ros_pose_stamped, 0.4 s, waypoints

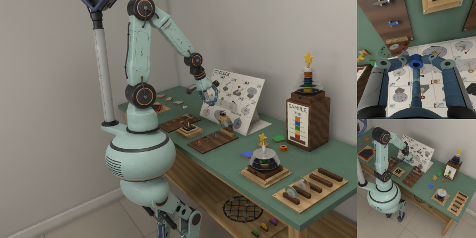R 325 -126 167, 25 -13 -96, 81 57 14, 26, tips 0 -22 146, 18 10 146, -18 10 146. Base. Camera -850 -1127 742, 62 68 -39, 68 -71 -15
pose: {position: {x: 0.3245, y: -0.1256, z: 0.1673}, orientation: {x: 0.466, y: 0.873, z: 0.005, w: 0.143}}
gripper: {position: 0.0257}
thumb: {thumb_x: 0.0000, thumb_y: -0.0215, thumb_z: 0.1458}
index: {index_x: 0.0177, index_y: 0.0104, index_z: 0.1455}
middle: {middle_x: -0.0178, middle_y: 0.0102, middle_z: 0.1458}
base: {forward: 0.0000, left: 0.0000, turn_left: 0.000}

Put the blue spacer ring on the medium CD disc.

pose: {position: {x: 0.2598, y: -0.2546, z: 0.1789}, orientation: {x: 0.566, y: 0.813, z: -0.016, w: 0.138}}
gripper: {position: 0.0115}
thumb: {thumb_x: 0.0000, thumb_y: -0.0120, thumb_z: 0.1417}
index: {index_x: 0.0077, index_y: 0.0024, index_z: 0.1405}
middle: {middle_x: -0.0068, middle_y: 0.0022, middle_z: 0.1408}
base: {forward: 0.0000, left: -0.0001, turn_left: 0.000}
